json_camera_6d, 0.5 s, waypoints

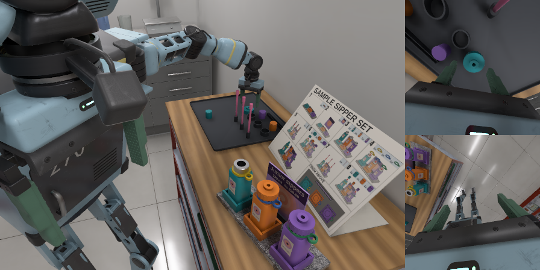R -108 56 274, 3 82 57, -48 51 -71, 110. L 233 -159 1266, 4 82 56, -82 -30 49, 69. Base. Camera 658, -2 -82 -57
{"right": {"position": [-0.108, 0.056, 0.274], "rotation": [0.879, 0.255, -0.404, -0.477, 0.514, -0.713], "gripper": 0.110}, "left": {"position": [0.233, -0.159, 1.266], "rotation": [-0.574, 0.479, -0.664, -0.818, -0.299, 0.491], "gripper": 0.069}, "base": [0.000, 0.000, 0.000]}

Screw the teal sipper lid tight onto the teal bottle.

{"right": {"position": [-0.108, 0.056, 0.274], "rotation": [0.879, 0.255, -0.404, -0.477, 0.514, -0.713], "gripper": 0.110}, "left": {"position": [0.230, -0.126, 1.288], "rotation": [-0.567, 0.483, -0.667, -0.823, -0.295, 0.486], "gripper": 0.069}, "base": [0.000, 0.000, 0.000]}
